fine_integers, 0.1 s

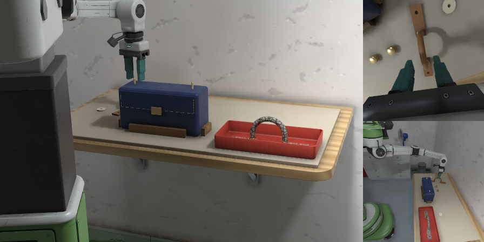R 927 -161 123, 0 0 -100, 63 77 0, 40. Base. Camera -962 -239 595, 95 -4 -32, -5 -100 -3
92706,-16069,12323,10588,29562,-13,4019,0,0,0

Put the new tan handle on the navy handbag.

92726,-16067,11480,10586,29561,-9,4019,-1,-2,-1
